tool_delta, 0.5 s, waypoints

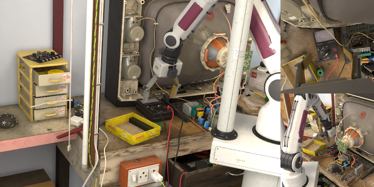R 131 707 1764, -12 97 21, 87 0 48, 121. Camera 1556, 3 37 93, 100 -7 0

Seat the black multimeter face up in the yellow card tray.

R527500526501499500491
